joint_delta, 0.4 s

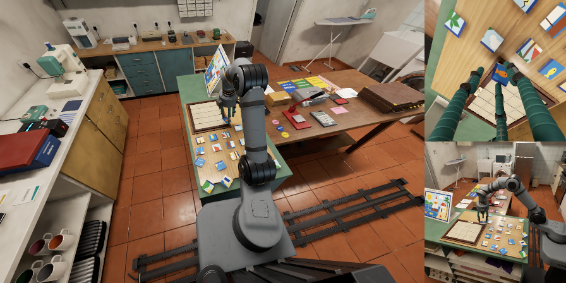R joints 14 -15 34 87 -25 61 -93, 654 -63 81, 11 -12 -99, -98 13 -13, 57. Torso joints 750. Base. Head -10 52. Camera 14 156 697, 60 -11 -79, -18 -98 0

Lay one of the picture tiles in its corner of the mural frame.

R469463584353524449294495 B500500500 E500500
